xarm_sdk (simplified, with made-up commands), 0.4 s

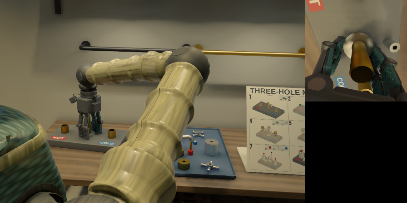R 773 201 49, 0 0 -100, 96 -29 0, 55. Base. Camera -203 -393 536, 90 31 -30, 33 -94 2
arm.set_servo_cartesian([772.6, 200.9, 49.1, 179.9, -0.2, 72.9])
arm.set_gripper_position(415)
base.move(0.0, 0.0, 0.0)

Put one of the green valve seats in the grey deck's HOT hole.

arm.set_servo_cartesian([772.7, 200.5, 50.1, 179.9, -0.1, 72.9])
arm.set_gripper_position(529)
